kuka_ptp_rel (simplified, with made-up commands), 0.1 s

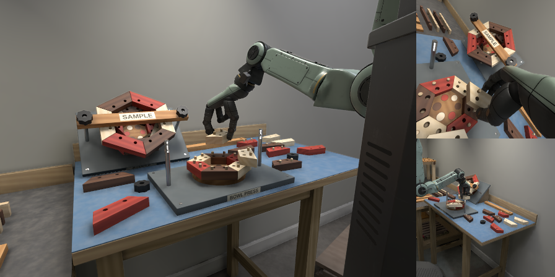R joints -38 -3 115 17 -79 -29, 382 335 131, 1 -1 -100, 37 93 -1, 38, tips 20 27 148, 31 84 150, 8 84 149, -13 52 68. Torso joints 765. Base. Camera -355 251 281, 96 17 -22, 17 -99 -1

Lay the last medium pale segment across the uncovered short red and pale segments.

PTP_REL {A1 -1.72, A2 1.13, A3 -1.72, A4 2.31, A5 -0.92, A6 -3.55}
GRIP(23.6)
